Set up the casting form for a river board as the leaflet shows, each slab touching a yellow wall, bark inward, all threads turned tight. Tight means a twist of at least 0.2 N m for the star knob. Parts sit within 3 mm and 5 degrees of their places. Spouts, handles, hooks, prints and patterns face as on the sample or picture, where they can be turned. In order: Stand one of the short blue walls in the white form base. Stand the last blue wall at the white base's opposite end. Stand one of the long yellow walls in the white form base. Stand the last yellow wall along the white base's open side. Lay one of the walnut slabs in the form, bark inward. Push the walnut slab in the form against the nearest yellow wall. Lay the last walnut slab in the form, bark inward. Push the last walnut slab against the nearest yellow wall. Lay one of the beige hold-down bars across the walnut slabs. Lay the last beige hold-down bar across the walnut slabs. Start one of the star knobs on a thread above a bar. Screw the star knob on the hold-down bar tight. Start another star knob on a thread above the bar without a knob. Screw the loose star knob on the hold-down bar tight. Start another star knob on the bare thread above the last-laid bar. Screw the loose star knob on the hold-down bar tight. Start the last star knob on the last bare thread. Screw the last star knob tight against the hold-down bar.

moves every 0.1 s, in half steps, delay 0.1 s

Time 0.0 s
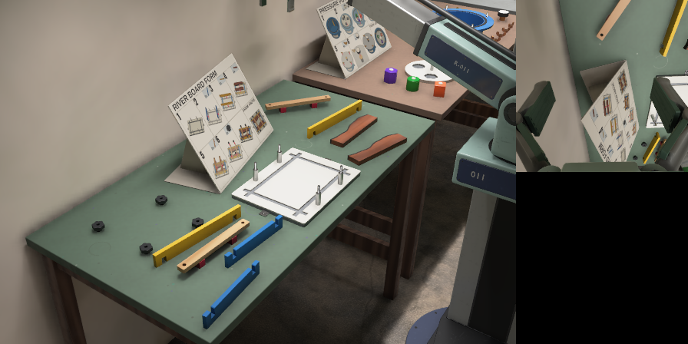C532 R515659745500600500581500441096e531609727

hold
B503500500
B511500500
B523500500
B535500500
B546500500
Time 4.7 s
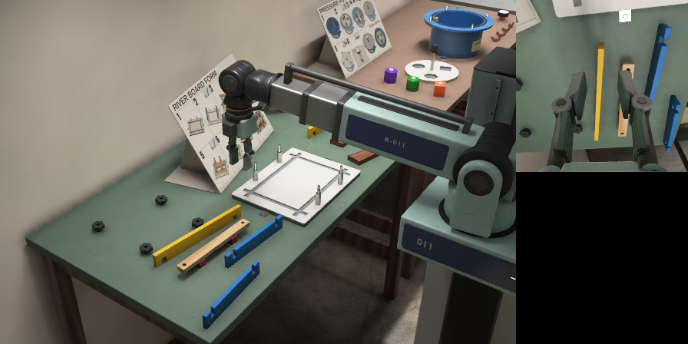C532 R489708586500600500577500437033e510653573

R524564383500502500500
R524564387
R521564398
R517556421498502500500
R511546445
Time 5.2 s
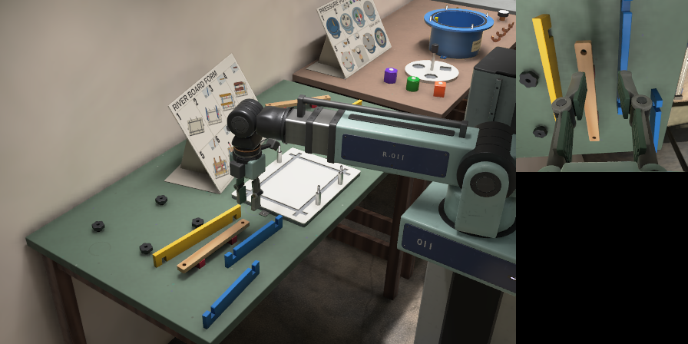C532 R494722562500600501577500436033e517664552

R506530470
hold
R501504496500500500500
hold
R500500500
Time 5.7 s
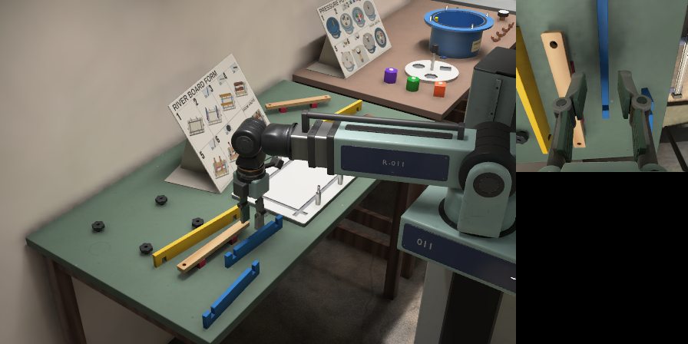C532 R495728555500600500576500435033e519669547

hold
R500510502
R504528501
R507548503
R509562502
R507562503
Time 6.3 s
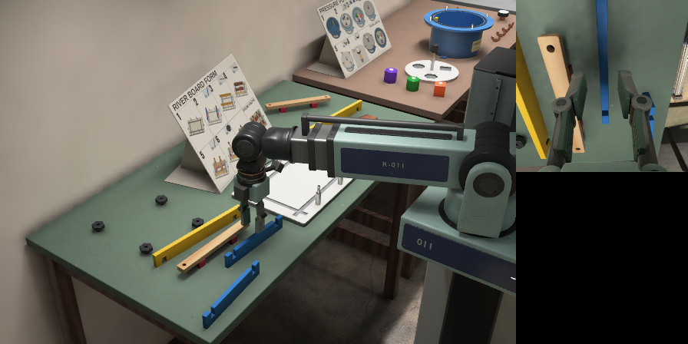C532 R496731555500600500576500435033e519672547

R504554501
R502538500
R500522500
hold
hold
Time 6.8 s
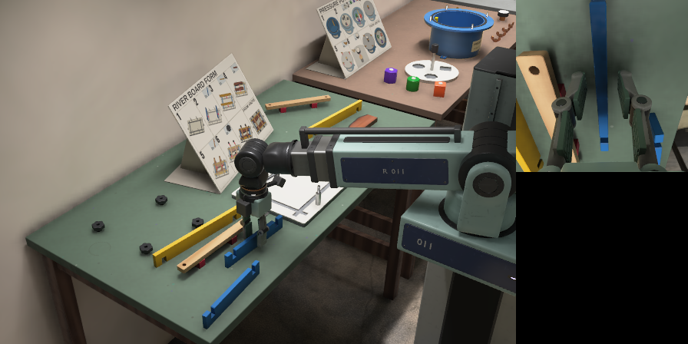C532 R496742555500600500576500435033e520681547

R500500500500500500467
hold
hold
hold
hold
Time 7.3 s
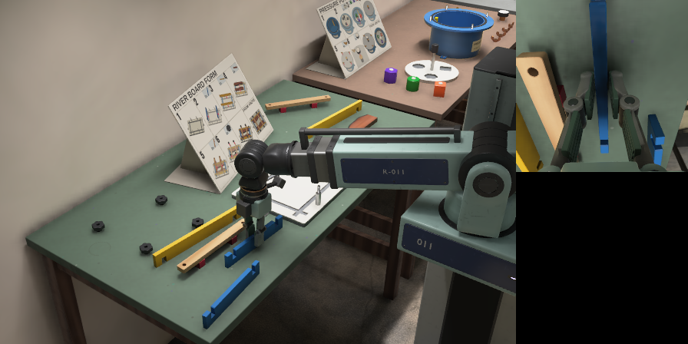C532 R496742555500600500576500435010e520681547

hold
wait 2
R500482500500506500500
R500464502500514500500
R503446504500526500500
R507438507500536500500
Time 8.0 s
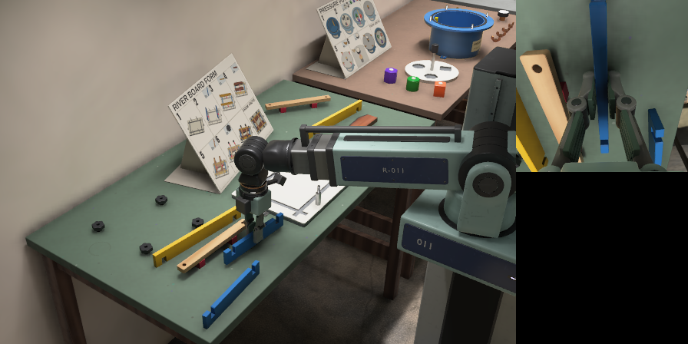C532 R496739555500600500573500432010e520679547

R517436513500544500500
R524440520500546500500
R536452529500548500500
R542466538500548500500
R546482548500548500500
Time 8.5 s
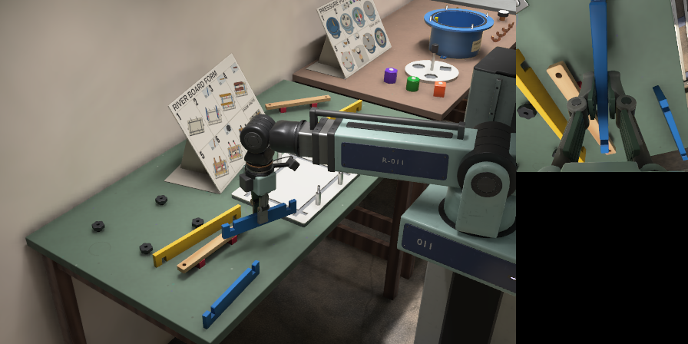C532 R501727559500600500548500412010e523669549

R543492553500548500500
R540498557500548500500
R535500562500550500500
R529502566502548500500
R521502567502548498500
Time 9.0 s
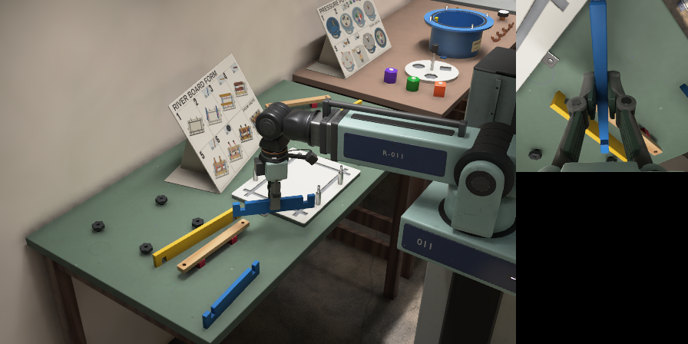C532 R509725571499600499515500401010e531667558

R512502569502548498500
R504500571500548500500
R498502572500548500500
R494504573500548500500
R492512571500548500500
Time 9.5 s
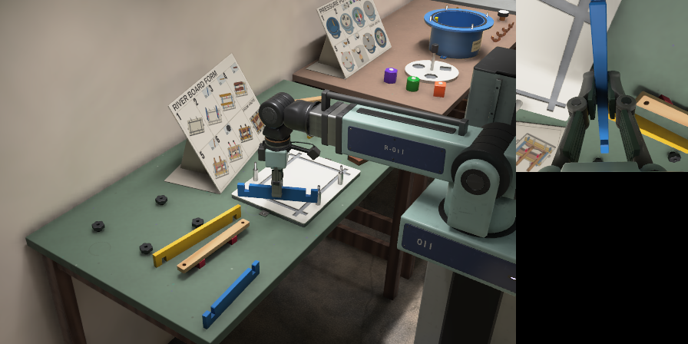C532 R511726585500600500480500402010e532668570

R491520567500548500500
R493530558500546500500
R495538546502544500500
R498542529502536500500
R499536515502526500500
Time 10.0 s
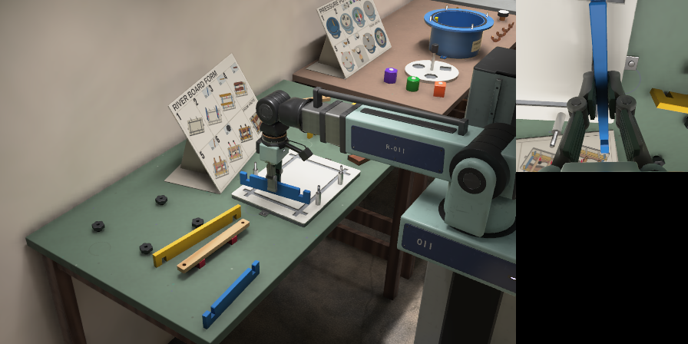C532 R510731598500600500449500414010e529672582

R499524506500514500500
R500512502
hold
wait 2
R502506500500500498500
R502512500
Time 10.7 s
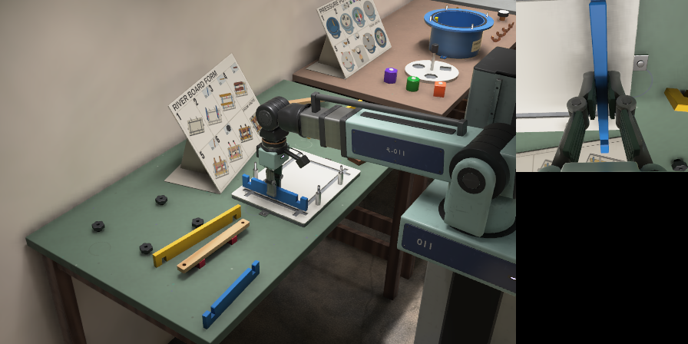C532 R510735599500600500441500419010e529676583

R502516500497500496500
R500516500
R498512500
R496508503500500500500
R498508500502500502500
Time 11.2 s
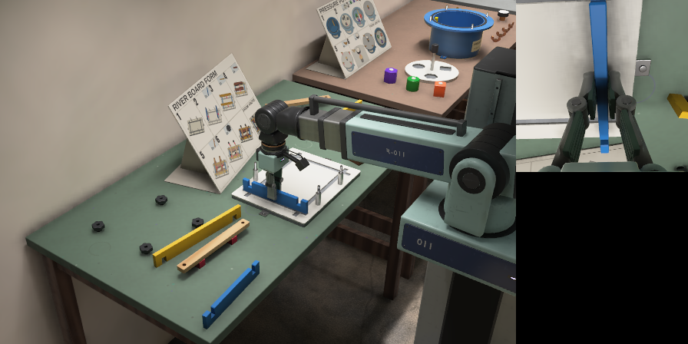C532 R510738599502600499441500419010e528678584

R500510500503500504500
hold
hold
hold
R500504500500500500513
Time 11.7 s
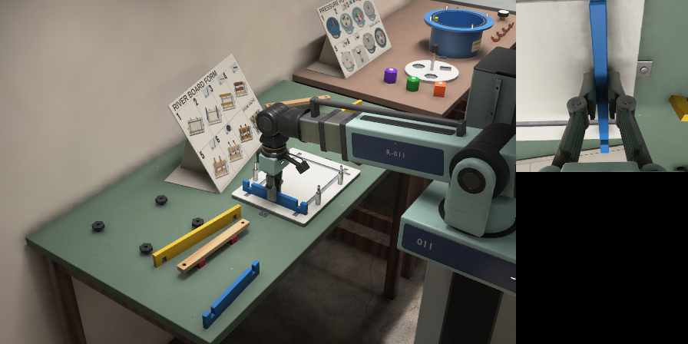C532 R510740599500600500441500419010e529679584

hold
hold
hold
hold
hold
R500474500
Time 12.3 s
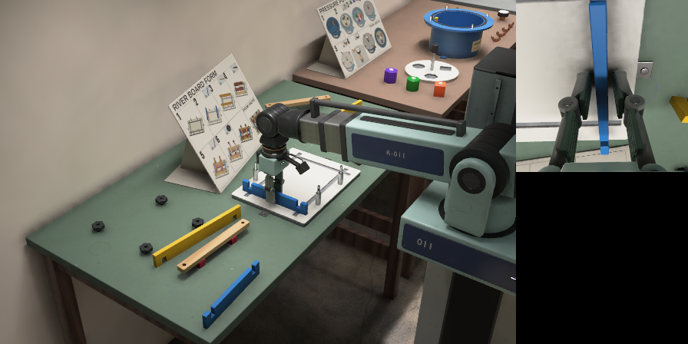C532 R510740599500600500441500419024e529680584

R500446498500502500500
R496416491500516500500
R493402477500532500500
R486406452500544500500
R479420427500548500509
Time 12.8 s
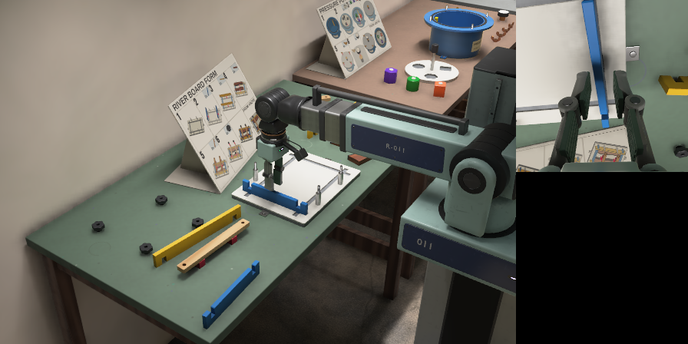C532 R509727597500600500433500426024e529670582

R473446405500550500500
R468468392500552500500
R467490384500552500500
R466502382500552500500
R468510382498552500500
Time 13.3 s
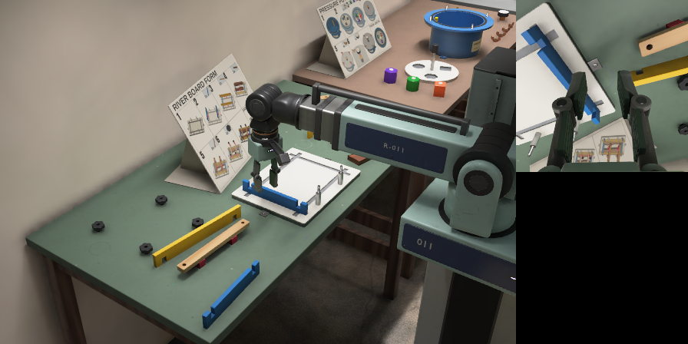C532 R503718577500600501411501454033e525661566

R468514382498552500500
R466516382498550500500
R466518382498550500500
R467518384498550500500
R467518384500552500500
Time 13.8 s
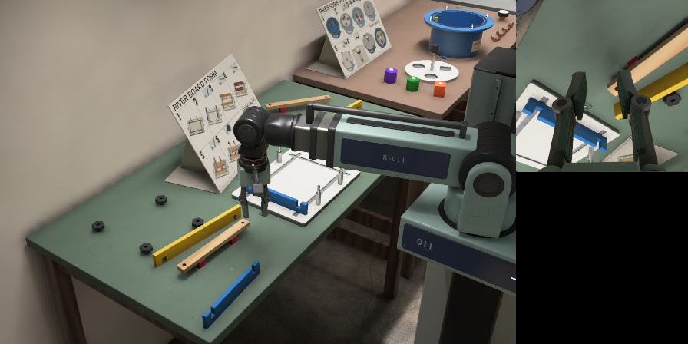C532 R496721552501600500401501489033e520663546

R467518384500552502500
R466520382500552502500
R467520384498552502500
R467522384498550500500
R468524390498550500500
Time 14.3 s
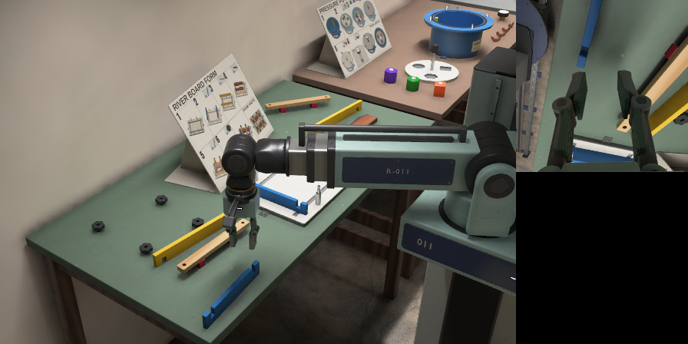C532 R489725528500600501403500526033e515667526

R471528398498546500500
R478528419498538500500
R484528442498528500500
R491520467498518500500
hold
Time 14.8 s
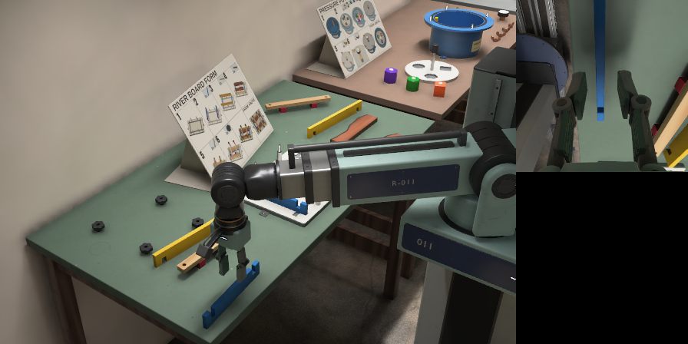C532 R484730510500600500415500552033e509671511

hold
hold
hold
R498524500
R498548500
R498562500
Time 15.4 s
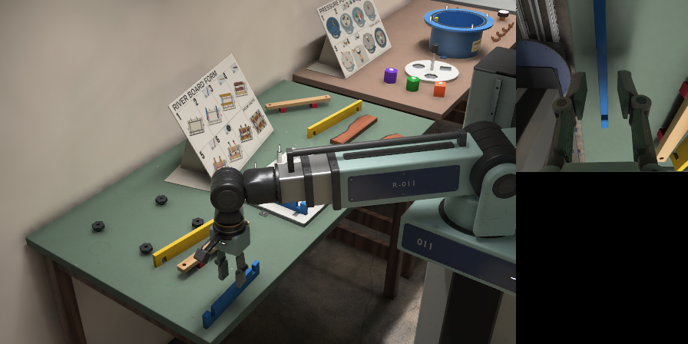C532 R484733509500600500416500554033e509673510

R500558500
R500538500
R500520500
hold
R502502500500500500467
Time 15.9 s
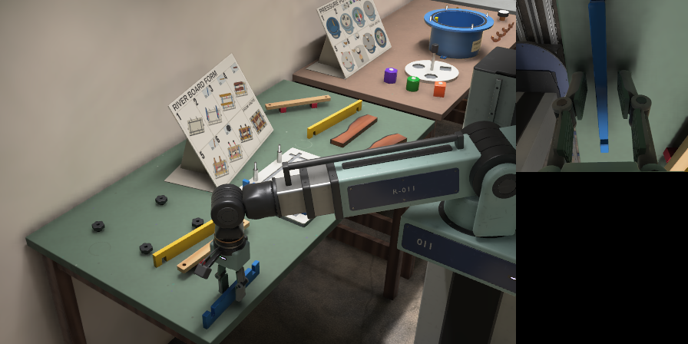C532 R484742509500600500416500554033e509681510

hold
hold
hold
hold
hold
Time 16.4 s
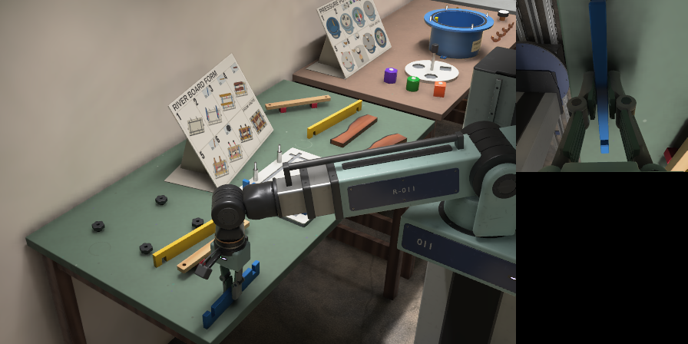C532 R484742509500600500416500554010e509681510

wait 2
R506480511500504500500
R515464526500510500500
R536452556500520500500
R553452581500530500500
R561458604502536500500
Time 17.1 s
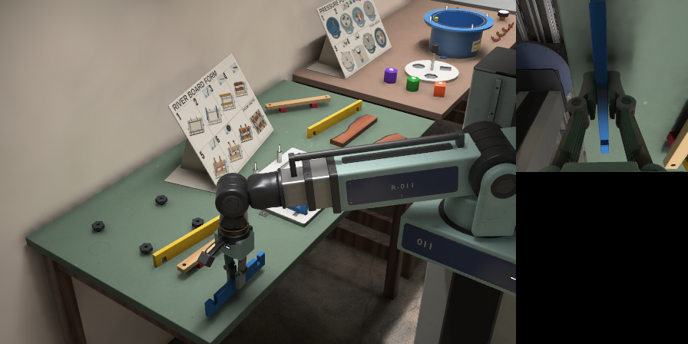C532 R487737514500600500420500560010e511677513

R562462616502538500500
R549466625502540500500
R538468631500540500500
R533472634500540500500
R535472634502538500500
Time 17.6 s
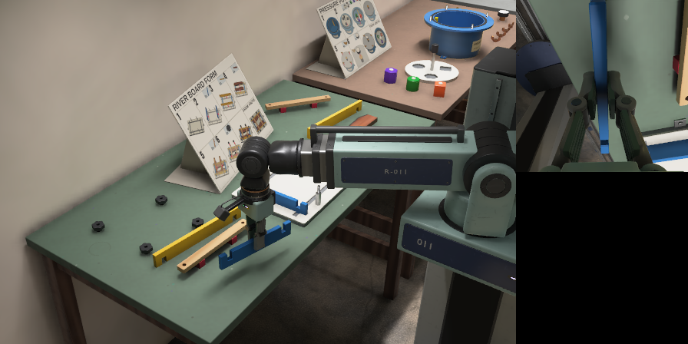C532 R498729539500600499440500580010e522671532

R541472633502538500500
R548472631502536500500
R554474630502536500500
R562474626502536498500
R567474623502536498500
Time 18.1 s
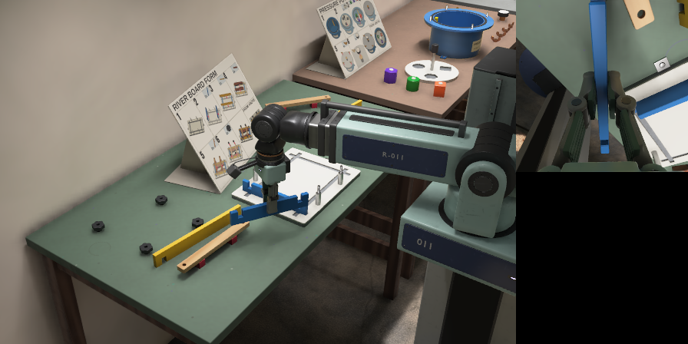C532 R507723566499600499463500593010e529666554

R573474620502536500500
R578474615502536500500
R583474612502538500500
R587472607502538498500
R585470608500540498500
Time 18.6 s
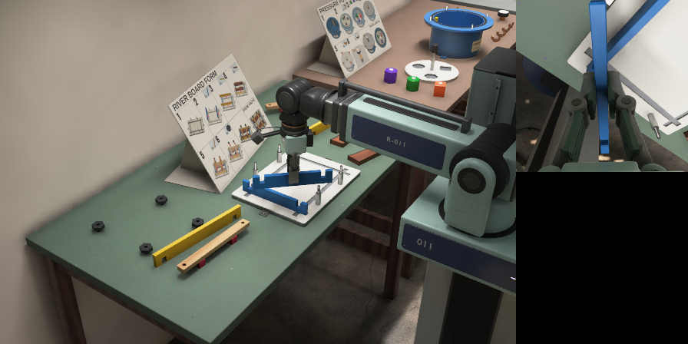C532 R523718591499600500489500599010e541662573

R572470614500540500500
R554472626502540500500
R541476633502540500500
R535480636502538498500
R535492636500538498500
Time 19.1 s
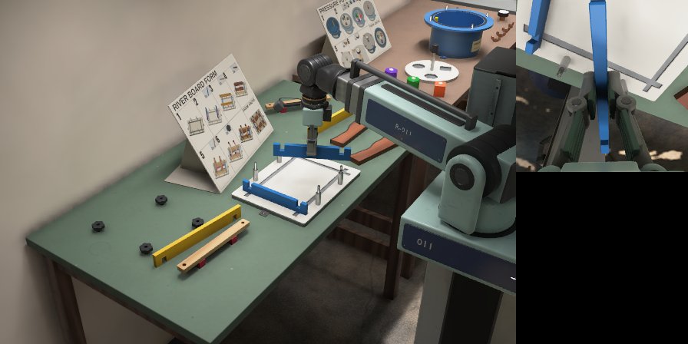C532 R536712616499600500518500598010e551657594

R535508634500538500500
R533540624502538500500
R527570607502538500500
R521596577502538500500
R514606552500536500500
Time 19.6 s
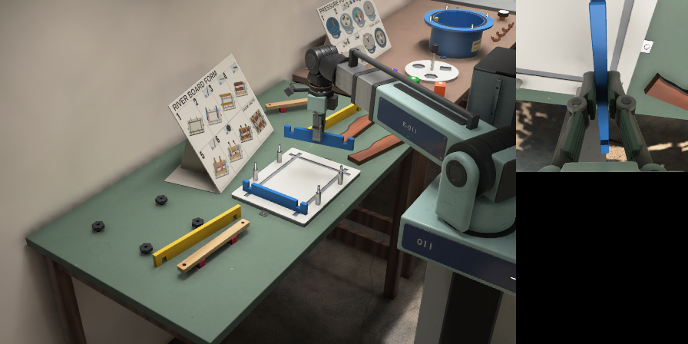C532 R543719642500600500544500590010e555660618

R507596527500528500500
R502574512500520500500
R501544504
R500520500
hold
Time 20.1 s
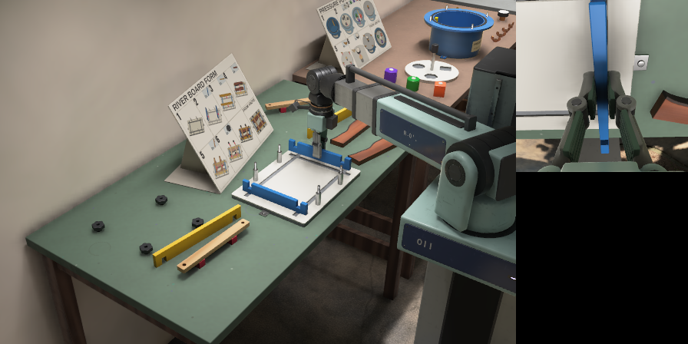C532 R544735647500600500558500581010e556675625

hold
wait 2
R502506500500500498500
R502514500499500496500
R502518500
R500516500
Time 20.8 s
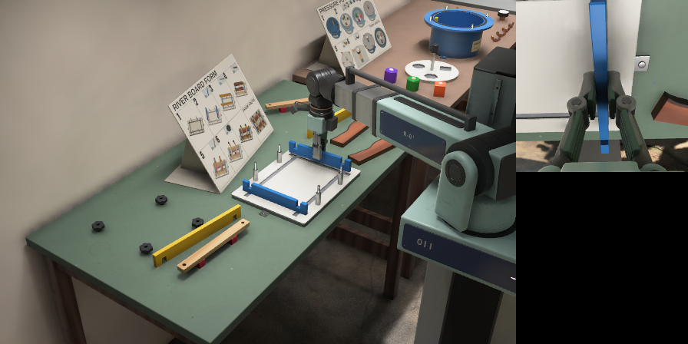C532 R544736647500600500558500581010e556677625

R498510500
R496508503
R496508503500500502500
R500512500
R500510500503500504500
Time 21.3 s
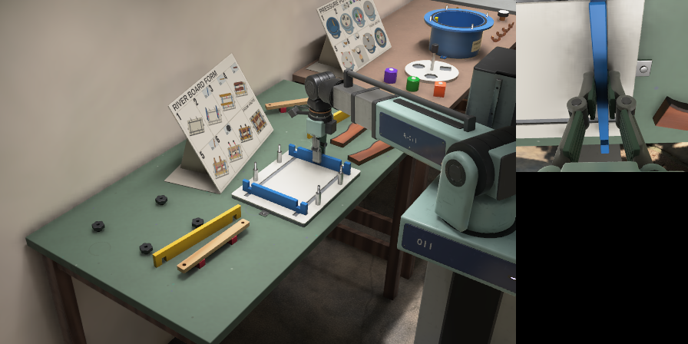C532 R544739647501600499558500581010e555679625

hold
hold
hold
R500504500500500500513
hold
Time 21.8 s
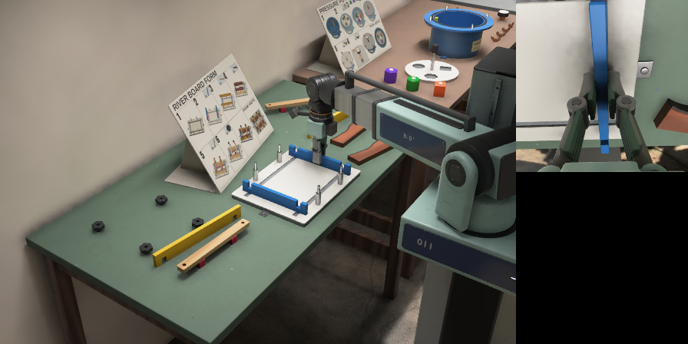C532 R544740647500600500558500581010e556680625

hold
hold
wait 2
R500476500
R498448498500498500500
R492414491500488500500
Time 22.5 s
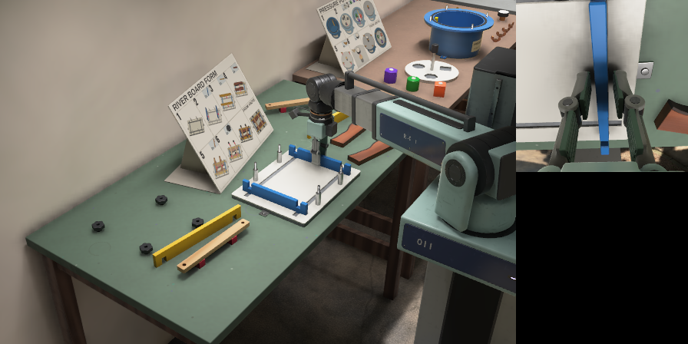C532 R544740647500600500559500581024e556680625

R480396482500474500500
R459400459500464500500
R439416437500458500510
R420444418500456500500
R410468408498456500500
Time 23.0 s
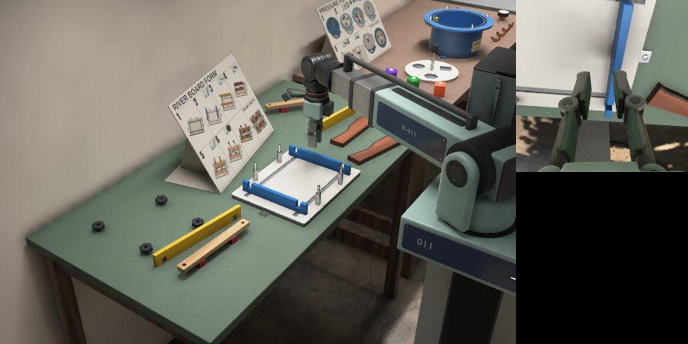C532 R539721641500600501544499590023e551664619

R405490403498456500500
R403504401498456500500
R403512401500456500500
R403514401500456500500
R403516401500458500500
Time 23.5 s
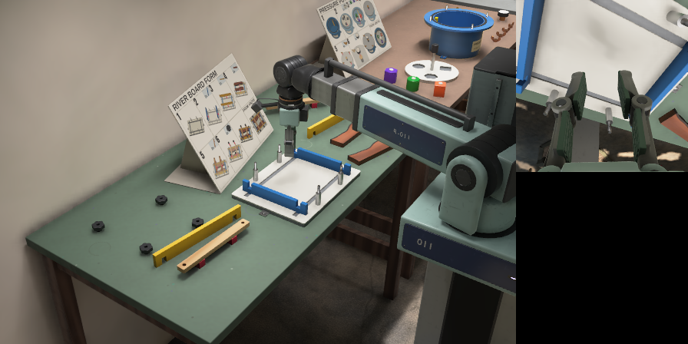C532 R519718621500600500513500599033e536661602

R403516401498458502500
R403516403498456502500
R403516403498456502500
R403516401498456500500
R403516401498458500500
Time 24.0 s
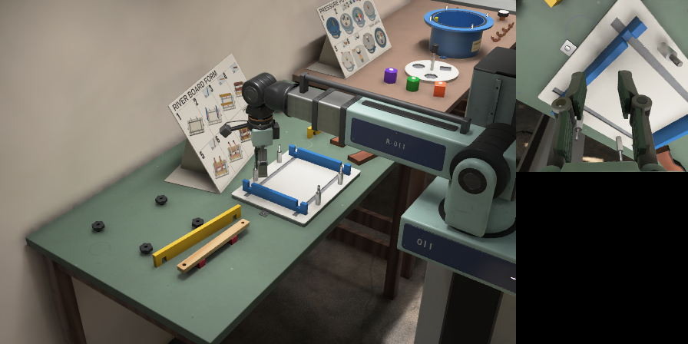C532 R499721601500600500482499598033e519664585

R403516401500456500500
R405516401500456500500
R405518401500456500500
R405520403498458500500
R408522408498460500500
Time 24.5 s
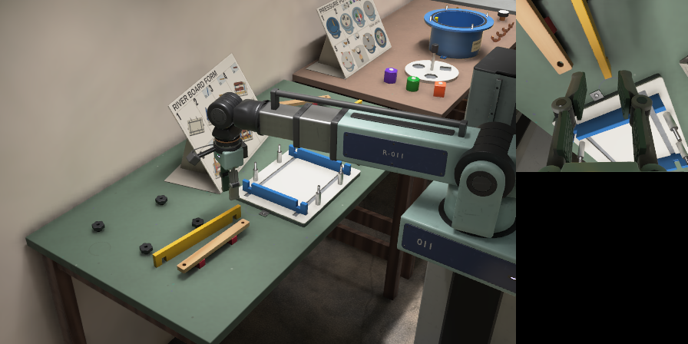C532 R479725580501600501452500588033e501667569

R416524415498462500500
R433528432498468502500
R451528451498476502500
R474520473500486502500
hold
